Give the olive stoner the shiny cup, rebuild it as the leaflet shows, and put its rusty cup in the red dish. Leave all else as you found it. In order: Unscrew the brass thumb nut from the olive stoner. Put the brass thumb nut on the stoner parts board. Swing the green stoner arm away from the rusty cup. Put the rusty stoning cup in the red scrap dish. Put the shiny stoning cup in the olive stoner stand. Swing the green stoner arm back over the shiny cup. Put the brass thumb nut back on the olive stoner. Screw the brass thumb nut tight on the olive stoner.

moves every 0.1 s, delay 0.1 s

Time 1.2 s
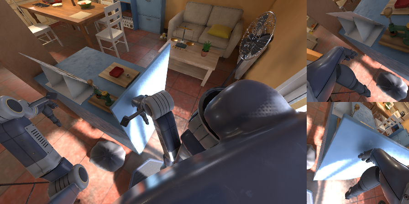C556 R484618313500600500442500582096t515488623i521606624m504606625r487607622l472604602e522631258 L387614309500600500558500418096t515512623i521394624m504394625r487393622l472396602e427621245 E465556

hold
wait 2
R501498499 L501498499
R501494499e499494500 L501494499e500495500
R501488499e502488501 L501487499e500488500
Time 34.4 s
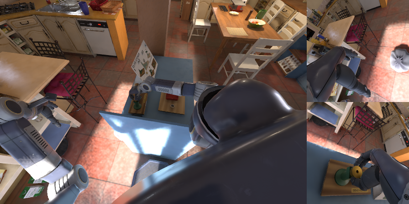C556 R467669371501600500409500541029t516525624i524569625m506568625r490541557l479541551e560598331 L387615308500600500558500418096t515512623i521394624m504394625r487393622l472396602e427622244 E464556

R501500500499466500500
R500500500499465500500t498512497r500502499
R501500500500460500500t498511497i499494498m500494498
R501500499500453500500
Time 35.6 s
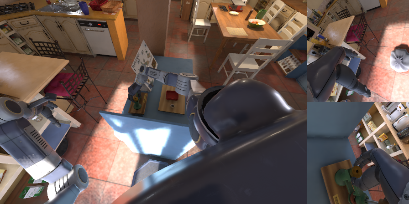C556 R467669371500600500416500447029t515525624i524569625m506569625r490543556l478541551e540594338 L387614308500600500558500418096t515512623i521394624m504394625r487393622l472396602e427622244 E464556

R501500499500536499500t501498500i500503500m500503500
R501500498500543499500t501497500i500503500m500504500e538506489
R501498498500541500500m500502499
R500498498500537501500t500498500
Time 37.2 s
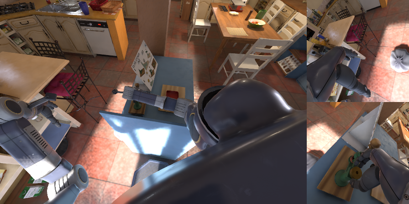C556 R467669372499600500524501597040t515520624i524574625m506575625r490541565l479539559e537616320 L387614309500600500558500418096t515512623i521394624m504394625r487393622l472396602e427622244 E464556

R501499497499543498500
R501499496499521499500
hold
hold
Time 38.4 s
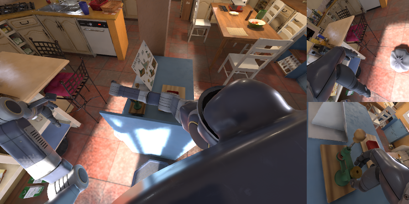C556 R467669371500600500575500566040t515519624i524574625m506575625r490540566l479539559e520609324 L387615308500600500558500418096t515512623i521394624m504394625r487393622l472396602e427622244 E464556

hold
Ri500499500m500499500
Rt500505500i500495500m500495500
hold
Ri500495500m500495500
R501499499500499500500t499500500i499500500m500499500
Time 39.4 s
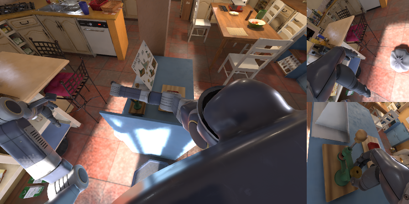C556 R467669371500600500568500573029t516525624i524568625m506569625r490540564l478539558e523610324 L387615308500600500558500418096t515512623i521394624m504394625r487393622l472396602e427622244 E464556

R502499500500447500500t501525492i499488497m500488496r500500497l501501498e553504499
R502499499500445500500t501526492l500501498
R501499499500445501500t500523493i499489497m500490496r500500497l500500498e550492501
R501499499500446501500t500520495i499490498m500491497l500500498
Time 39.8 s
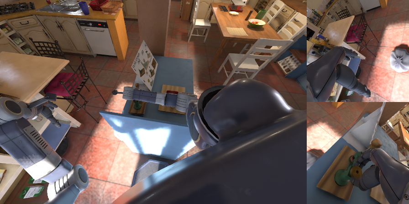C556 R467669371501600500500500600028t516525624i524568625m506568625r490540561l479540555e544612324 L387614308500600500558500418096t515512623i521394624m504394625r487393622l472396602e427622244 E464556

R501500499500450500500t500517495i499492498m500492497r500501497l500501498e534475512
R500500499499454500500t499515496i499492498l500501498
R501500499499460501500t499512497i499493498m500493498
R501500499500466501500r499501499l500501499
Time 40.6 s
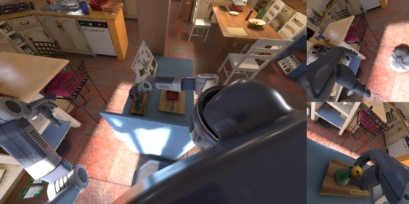C556 R467669371501600500406501533029t515525624i524568625m506569625r490542557l478542551e560592335 L387614308500600500558500418096t515512623i521394624m504394625r487393622l472396602e427622244 E464556

R501500500499468500500t500517495m500491497
R500500500499465500500e472503506
R500500500499458500500
R500500500499455500500
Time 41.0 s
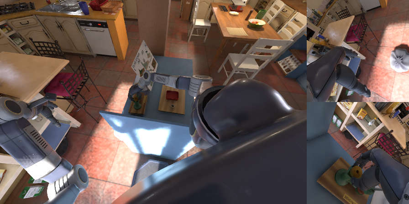C556 R467669371501600500401501485028t516526624i524568625m506569625r490543556l478542551e553594336 L387614308500600500558500418096t515512623i521394624m504394625r487393622l472396602e427622244 E464556

R500499499499470501500i498490498m500490497
R500499499500489500500
Rt500518495
hold
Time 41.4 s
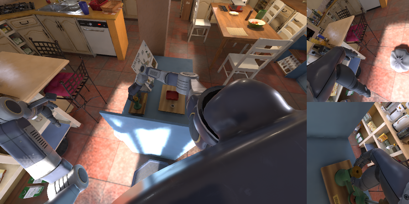C556 R468669371500600500417500445028t516525624i524568625m506569625r490543556l478542551e540593338 L387614308500600500558500418096t515512623i521394624m504394625r487393622l472396602e427622244 E464556

R500499499500501500500t500513497i499493498m500493498
R500499499500505500500t500504499i500497499m500497499
R500499499500512500500t500499500i500501500m500501500e511500500
R501500500500527499500t500498500i500502500m500502500
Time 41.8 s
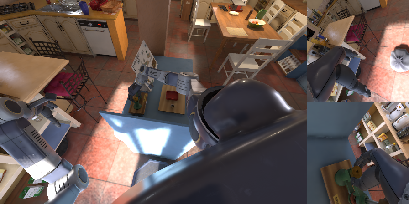C556 R467668371500600500415500447029t516525624i524568625m506569625r490543556l478542551e541593338 L387614308500600500558500418096t515512623i521394624m504394625r487393622l472396602e427622244 E464556

R501500500500541500500t500497500i500504500m500503500
R501499499500541501500t500497500i500503500m500504500e535500492
R500498498500534501500
R499498498501530500500i500502500m500501500r500499502l500499501
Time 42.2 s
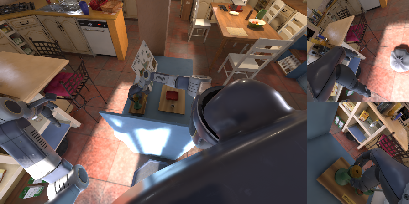C556 R468669371501600500400501495036t515522624i524572625m506573625r490543556l478542551e555594335 L387614308500600500558500418096t515512623i521394624m504394625r487393622l472396602e427622244 E464556

R499499498500529500500t500499500r500500503l500500503e509492501
R499499497500529500500r500499504l501498505e507504495
R499499497500529500500l500499503e504520488
R500499499500529500500t500499500r500497504l501498503
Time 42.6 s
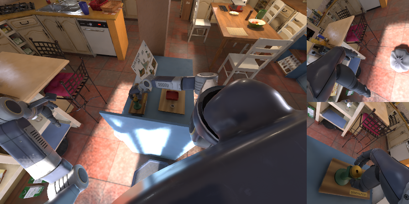C556 R468669371501600500407501538039t515520624i524574625m506574625r490542559l478541554e560592334 L387615308500600500558500418096t515512623i521394624m504394625r487393622l472396602e427622244 E464556

R501500500500531500500r500498504l501498503
R500499500501538500500l501499503
R500499500501545500500m500501500r500500502
R500499499501551499500r500500502e465527486
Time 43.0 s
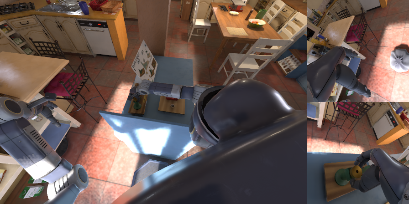C556 R467668371500600499436501577040t515520624i524574625m506574625r490540564l479538558e558604327 L387614308500600500558500418096t515512623i521394624m504394625r487393622l472396602e426621244 E464556

R500500499501554499500l500500501
R500500499501555499500e448508500
R501501498500556499500
R501500499500556499500e441493505
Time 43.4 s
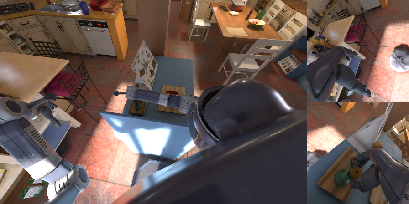C556 R467669372499600500510500600040t515520624i524574625m506575625r490540566l479539560e542613323 L387615309500600500558500418096t515512623i521394624m504394625r487393622l472396602e427622244 E464556

R500500498500554499500
R500499497500536499500
R500499497500514499500
hold
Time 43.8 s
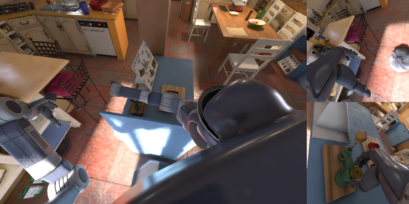C556 R468669371500600500573500568041t515519624i524574625m506575625r490540566l479539560e521610324 L387615308500600500558500418096t515512623i521394624m504394625r487393622l472396602e427622244 E464556

hold
hold
hold
R500499498t500504500i500495500m500495500
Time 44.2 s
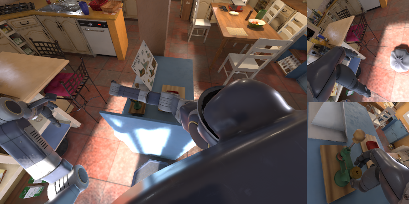C556 R467669371500600500575500566041t515519624i524574625m506575625r490540566l479539560e519610324 L387614308500600500558500418096t515512623i521394624m504394625r487393622l472396602e427622244 E464556

R500499498499500500500
Rt500504500i500495500m500495500
R501499499500499500500t500503500i500497500m500496500
R501499499500495500500t500505499i499497499m500497499
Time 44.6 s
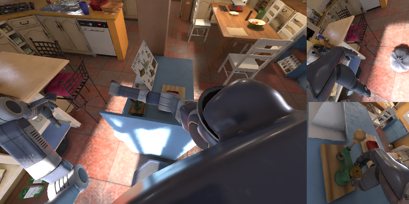C556 R467669371500600499575500566033t515523624i524570625m506570625r490540566l479539560e520610324 L387615308500600500558500418096t515512623i521394624m504394625r487393622l472396602e427622244 E464556

R501500499500488500500t501519495i498490497m500491496r500501498l500501498
R501500499500471501500t503532489i498484495m499485494r500500497l501500497e530507501
R501499500500454501500i498484495r500500497l501501497
R501499499500446500500i498484495m500486495r500500497l501501497e553506497
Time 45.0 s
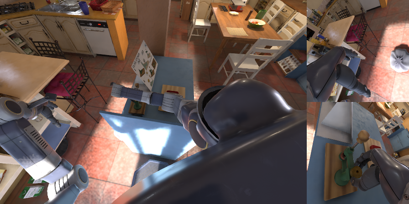C556 R468669371500600499558500582028t516525624i524568625m506568624r490540564l479539558e527611324 L387615308500600500558500418096t515512623i521394624m504394625r487393622l472396602e427622244 E464556

R501499499500445500500t502528490i498485496m501487495r500500497
R501499500500445501500t501525492i498486497m501489496r500500497l500500498e550493500
R501499499500446501500t500522494i498488498m500490497r500500497l500500498
R500500499500450501500t499518495i499490498m500492498l500500498e534476512
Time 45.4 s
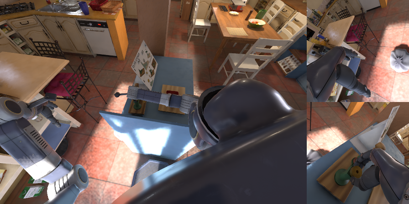C556 R467668371501600499479501598028t517525624i524568625m506567625r490540560l479540555e549612323 L387614308500600500558500418096t515512623i521394624m504394625r487393622l472396602e427622244 E464556

R500500499500455500500t498514497i499492498m500493498r500501498l500501498
R501500499499460500500t499509498i499495498m500496498r500501498l500501498
R501500499499465501500t499507499i499496499m500496499
R501500500499469501500r499501499l500501499
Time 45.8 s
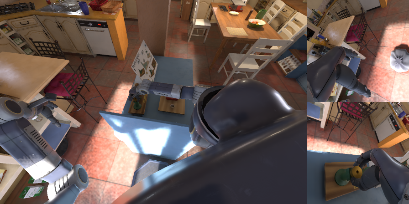C556 R467668371501600500421501562029t515525624i524568625m506568625r490541557l479541552e560600329 L387614308500600500558500418096t515512623i521394624m504394625r487393622l472396602e427622244 E464556

R501500500500471500500t500511498i499493499m501494499r499502499
R501500500500470500500t500514497i499492498m500493498
R501500500499468500500t500512497m500494498
R500500499499467500500t500510497i499493498m500495498
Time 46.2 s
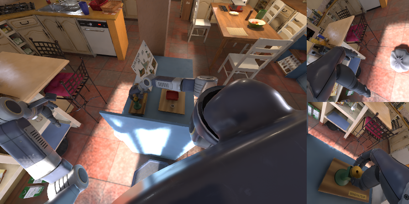C556 R467668371501600500402500521029t515525624i524568626m506568625r490542556l478542551e559594334 L387614308500600500558500418096t515512623i521394624m504394625r487393622l472396602e427622244 E464556

R500500499500462500500t499509498i499494499e469500509
R501500499500455500500t499510498
R501499499499458500500t500515496i498492498m500493498
R500499499499476500500
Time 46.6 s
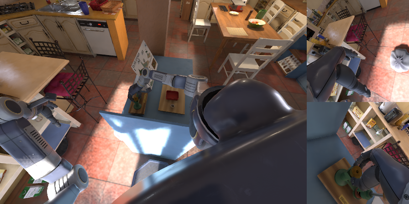C556 R467668371500600500407500464029t515525624i525569626m506568625r490543556l478542551e547595337 L387614308500600500558500418096t515512623i521394624m504394625r487393622l472396602e427622244 E464556

R500499499500492500500t500514497
hold
hold
R500499499500505500500t499508498i499495499m500496499
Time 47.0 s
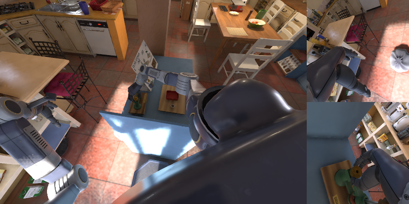C556 R467668371500600500417500445028t516525624i524568625m506568625r490543556l478542551e539593338 L387614308500600500558500418096t515512623i521394624m504394625r487393622l472396602e427622244 E464556

R500499499500513500500t500501500i500499500m500499500
R501500499500527499500t500499500i500501500m500501500e529503494
R501500499501540499500t501498500i500503500m500503500
R501500498500542500500t501497500i500503500m500503500
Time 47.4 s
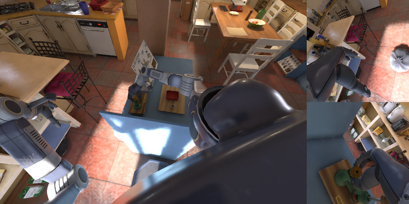C556 R467668371501600500407501464031t515523624i524570626m506569625r490543556l478542551e546595336 L387614308500600500558500418096t515512623i521394624m504394625r487393622l472396602e427622244 E464556

R501499498500538501500t501497500i500503500m500503500e525496495
R500499498500534500500t500498500e517493498
R499499498500532500500i500502500r500499501l500499501e511505493
R498499497500532500500m500501500r500497503l500500503e506519486
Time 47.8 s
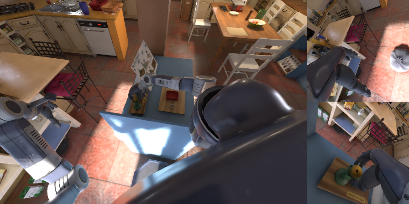C556 R468669371501600500402501521038t516520624i524573626m506573625r490543556l478542551e558594334 L387614308500600500558500418096t515512623i521394624m504394625r487393622l472396602e427622244 E464556

R499499498500533500500t499499500r500498506l501498505
R500499499501533500500l500499503
R501499500501538500500l501498503
R501499500501545500500r500500502l501499503
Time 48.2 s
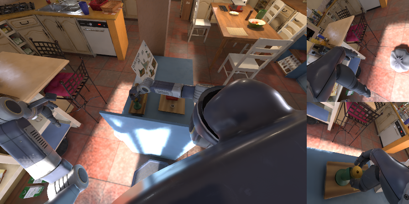C556 R467669371500600499423501564040t515520624i524575626m506574625r490540561l478540555e560603327 L387614308500600500558500418096t515512623i521394624m504394625r487393622l472396602e427622244 E464556

R500499499500550499500r500500502l501499503e466526486
R500500499500553499500r500500502
R500501499501555499500r500500502l500500502e450508502
R501501499500556499500r500500502l500500501
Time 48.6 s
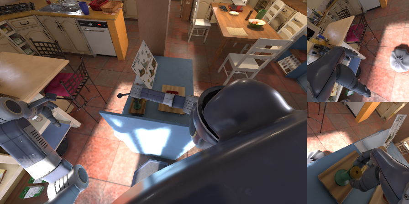C556 R467668371499600499484501599040t515519624i524575626m506574625r490540564l479539559e547614321 L387614309500600500558500418096t515512623i521394624m504394625r487393622l472396602e427622244 E464556

R501499499500556499500
R501499498500555498500e440485507
R500500497500541498500
R500499497500519499500
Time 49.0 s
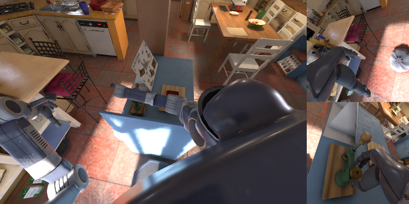C556 R468668372499600500563500578040t515519624i524575626m506574625r490540566l479539560e525612323 L387614308500600500558500418096t515512623i521394624m504394625r487393622l472396602e427622244 E464556

hold
hold
hold
hold
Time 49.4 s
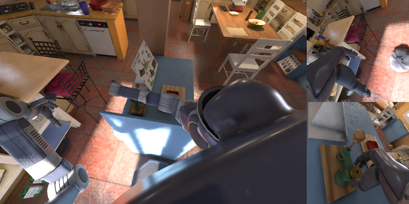C556 R468668371500600500575500566040t515519624i524575626m506574625r490540566l479539560e520610323 L387614308500600500558500418096t515512623i521394624m504394625r487393622l472396602e427622244 E464556

R500499499t500505500i499494500m501495500
hold
Rt500505500i500494500m500495500
R501499499500499500500t500505499i500497499m500497499
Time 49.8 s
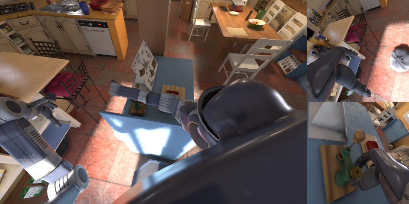C556 R467668371500600500575500566033t515523624i523570626m507570625r490540566l479539560e519610323 L387615308500600500558500418096t515512623i521394624m504394625r487393622l472396602e427622244 E464556

R501499498500495500500t501517496i499491498m499492497r500501498l500501498
R501499499500488500500t502528491i498487496m499487495r500500497l501500497
R501499499500471500500t502525492r500500497l501501497
R501499499500454500500t501524493r500500497l501501497e546510497
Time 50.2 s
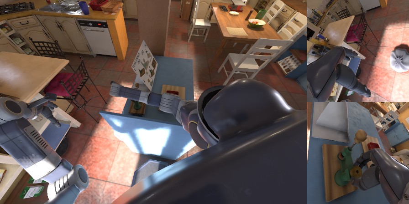C556 R467668371500600500569500573028t516525624i523568625m506569625r490540564l479539558e522611323 L387614308500600500558500418096t515512623i521394624m504394625r487393622l472396602e427622244 E464556

R502499499499446501500t501521494m500489496r500500497
R502499499499445501500t500519495i499490498m501490497r500500497l500500498e553503495
R501499499500445500500t500516496i500491498m501492498r500501497l500500498
R501500499500446500500t499514496i500492498m500493498l500500498e543486504
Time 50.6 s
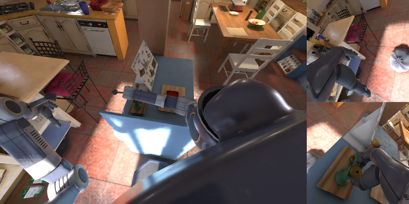C556 R467668371500600499500501600028t516525624i523568625m506568625r490540560l479540555e543615321 L387614308500600500558500418096t515512623i521394624m504394625r487393622l472396602e427622244 E464556

R501500499500449501500t499512497i499493498m500494498r500501497l500501498
R501500498499453501500t499510498i499494499l500501498e526470519
R501500499499459501500i499495499m500495498r500501498
R501500499499465501500i499494499m500494498l500501499
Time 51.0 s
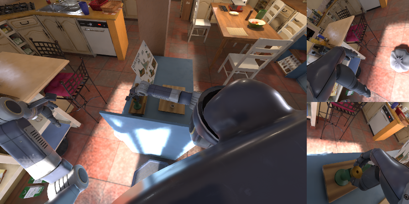C556 R467668371501600500430501572029t515525624i524568625m507569625r490541557l478541552e559606325 L387615308500600500558500418096t515512623i521394624m504394625r487393622l472396602e427622244 E464556

R501500499500468500500r500501499
R501500500500468500500
R501500500499468500500
R501500500499467500500
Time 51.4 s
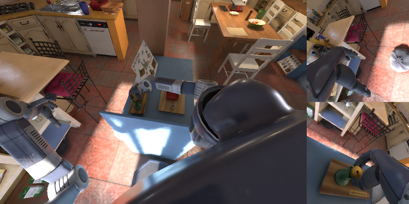C556 R467668371501600500404500528029t515525624i524568626m507569625r490542556l478542551e560597331 L387615308500600500558500418096t515512623i521394624m504394625r487393622l472396602e427622244 E464556

R501500500499465500500
R501500500499459500500
R501500500499453500500e449488516
R500499499499464500500
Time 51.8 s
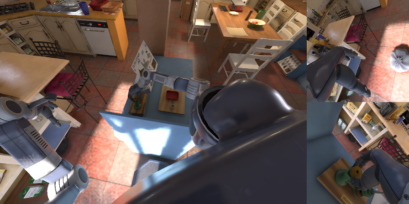C556 R467668371501600500403501474029t516525624i524568626m507569625r490542556l478542551e549597335 L387615308500600500558500418096t515512623i521394624m504394625r487393622l472396602e427622244 E464556

R500499499499484500500
hold
R500499499500500500500
Rt499509498m500495499
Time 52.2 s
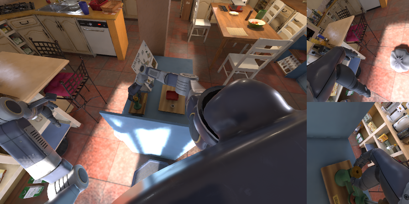C556 R468668371500600500417500444029t516525624i524568626m507569625r490542556l478542551e539594337 L387615308500600500558500418096t515512623i521394624m504394625r487393622l472396602e427622244 E464556

R500499499500504500500t500504499i500498499m500498499
R500499499500509500500t500499500i500501500m500501500
R501500499500523499500t500498500i500502500m500502500
R501500499500539499500t500497500i500503500m500503500e538507490
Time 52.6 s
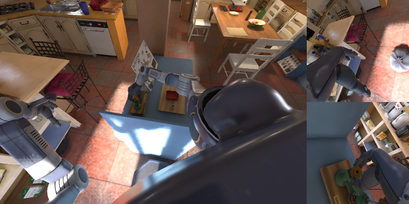C556 R467668371500600500413500450031t515523624i524569625m507570625r490542556l478542551e541595337 L387614308500600500558500418096t515512623i521394624m504394625r487393622l472396602e427622244 E464556

R501499499500544500500t500496500i500504500m500504500
R501498498500540501500m500503500
R500499497500536501500i500503500
R499499497500534500500r500498503l500500503e512508490
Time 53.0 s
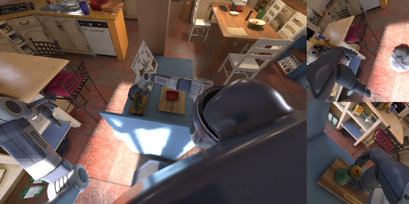C556 R468668371501600499400501507039t515520624i524573626m507574625r490542556l478542551e556597332 L387614308500600500558500418096t515512623i521394624m504394625r487393622l472396602e427622244 E464556

R498499498500534500500i500501500r500498506l501498505e505521483
R499499499500535500500r500499505l501498506
R500499499501536500500i500499500l500499503
R500499499501541499500r500500502l500500502
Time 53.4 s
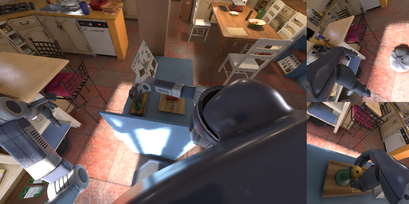C556 R467668371500600499416501555041t515519624i524575626m507574625r490540561l479540556e560604326 L387615308500600500558500418096t515512623i521394624m504394625r487393622l472396602e427622244 E464556

R500500499500546499500r500500502l500500502
R501500500500551499500r500500502e464523488
R501500500500554499500r500500502
R501500499500556499500r500500502l500499501e450503504
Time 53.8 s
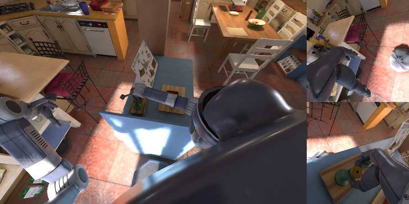C556 R467668371499600499468501595041t515519624i524574626m507574625r490541564l478540558e550615319 L387614308500600500558500418096t515512623i521394624m504394625r487393622l472396602e427622244 E464556

R501501498500556498500
R501500499500556498500r500500501l501499501
R501500498500554498500e443484509
R501499496500537499500
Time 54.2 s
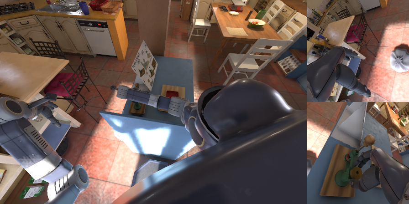C556 R467668372499600500549501587041t515519624i524574626m507574625r490540566l478539560e529615320 L387615308500600500558500418096t515512623i521394624m504394625r487393622l472396602e427622244 E464556

R501499496500515499500
hold
hold
R501499499499500500500
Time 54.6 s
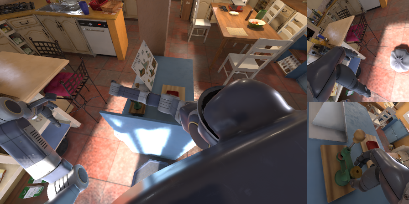C556 R467668371500600500575500566041t515519624i524574626m507574625r490540566l479539560e520612322 L387614308500600500558500418096t515512623i521394624m504394625r487393622l472396602e427622244 E464556

hold
Rt500505500i500494500m499495500
hold
R501499499t500505500i499495500m500495500
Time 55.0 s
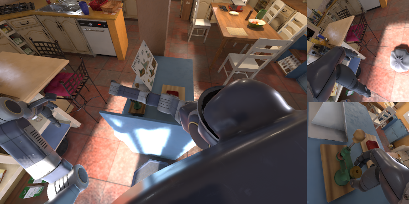C556 R467668371500600499575500566038t515520624i524573626m507573625r490540566l479539560e519611322 L387614308500600500558500418096t515512623i521394624m504394625r487393622l472396602e427622244 E464556

Ri499497499m500499499
R501499499500498500500t501515497i499491498m500493498r500500498l500501498
R501499499500493500500t502526492i498486496m500488496r500500497l500500497
R501499499500483500500t502526491
